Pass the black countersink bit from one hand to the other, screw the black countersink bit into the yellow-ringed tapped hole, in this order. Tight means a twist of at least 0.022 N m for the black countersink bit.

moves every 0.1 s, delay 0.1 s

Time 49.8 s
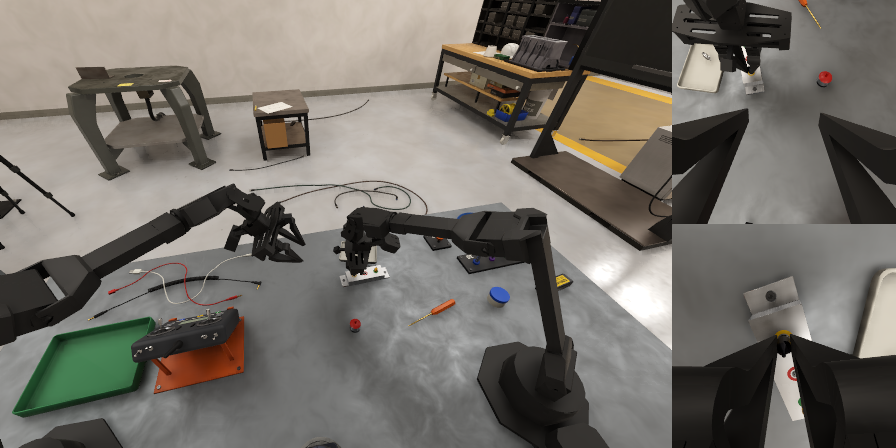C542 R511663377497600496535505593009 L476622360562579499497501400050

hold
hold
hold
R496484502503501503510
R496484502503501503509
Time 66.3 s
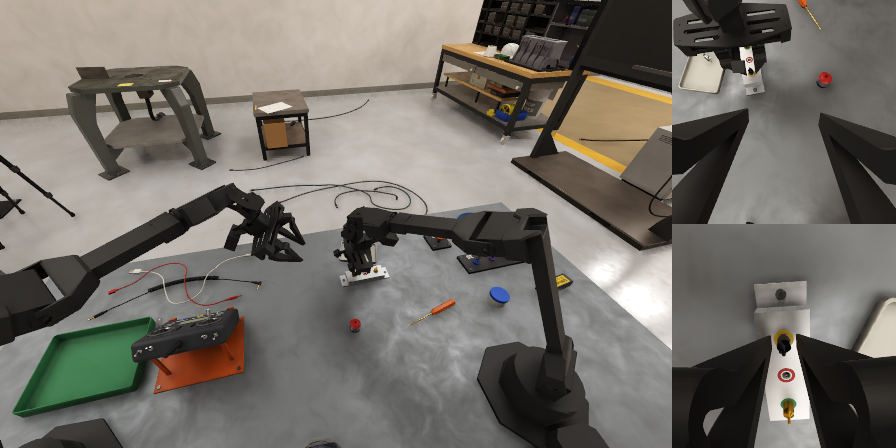C542 R511663377497600496464503593018 L476621360562578499497501400050

R497494505504432504500
R497494505504432504500
R496494504504432504500
R495493504504432504500
R494493503504432504500
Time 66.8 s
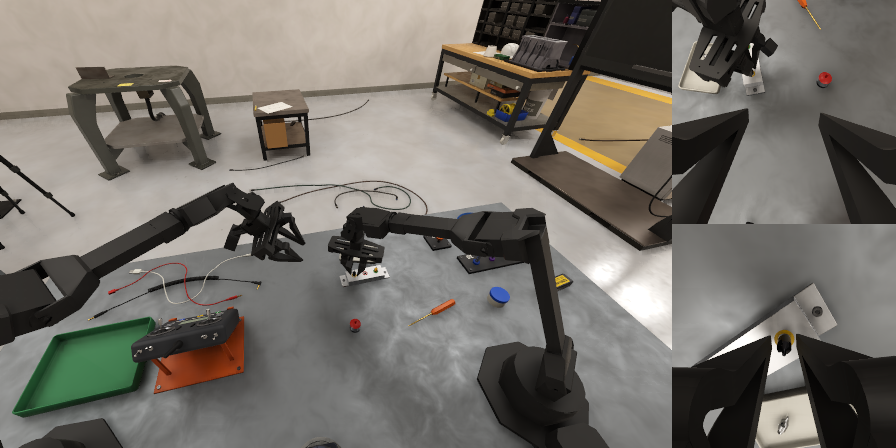C542 R510663377497600496401498517018 L476621360562578499497501400050

R494493502504431504500
R495493501504431504500
R495493500504431504500
R495492500504431504500
R496490500504432504500
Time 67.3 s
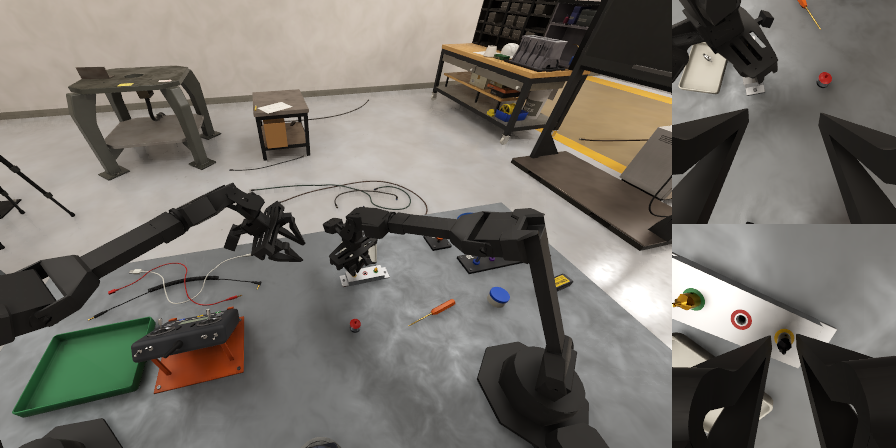C542 R510663377497600496435495424018 L476621360562578499497501400050

R496487500505432504500
R496484500506432505500
R497484500506431505500
R497484500506431505500
R497483501506431505500
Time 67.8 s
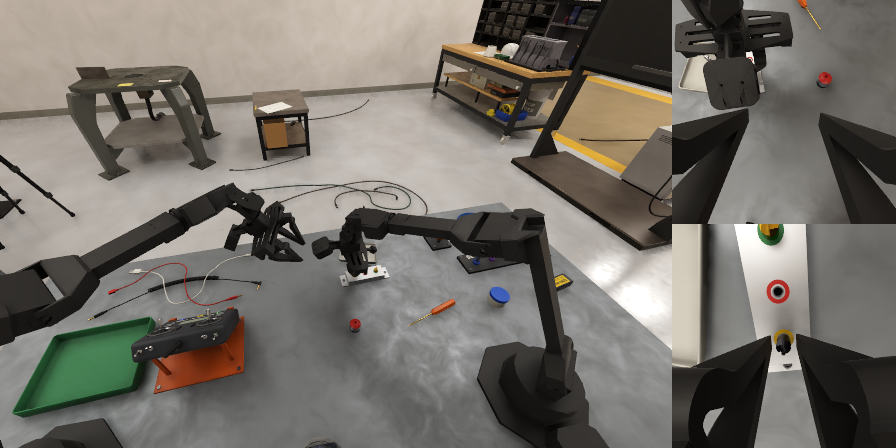C542 R510663377497600496532497405018 L476621360562578499497501400050

R497483501506432505500
R498483501506432505500
R498483502506432505500
R498483503506432505500
R499483504506432505500
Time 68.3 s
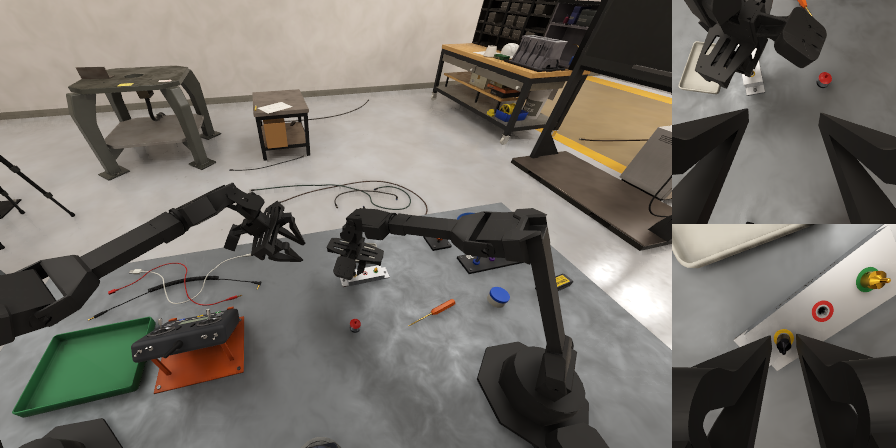C542 R510663376497600496599503489018 L476621360562578499497501400050

R499483505506432506500
R499483505505436505500
R499483505504455505500
R498483504503477504500
hold
